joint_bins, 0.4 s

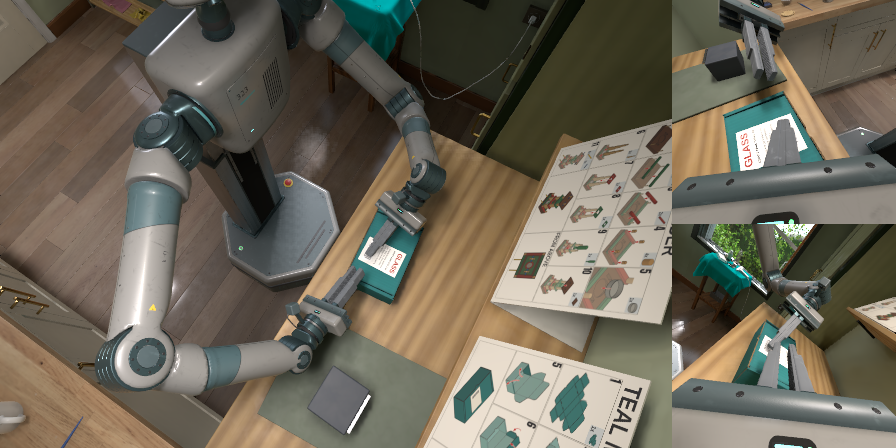R joints 101 59 -145 104 -157 -47 6, 521 -210 1052, 8 97 -24, 85 6 53, 14. L joints 43 15 -50 100 -102 77 -40, 521 -120 995, -16 -73 -66, -98 21 0, 0. Torso joints 825. Base. Camera 619 -446 2053, -20 30 -93, 85 52 -1

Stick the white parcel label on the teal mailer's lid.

136 131 123 123 123 120 136 55 137 142 139 146 142 138 142 30 128 128 128 128
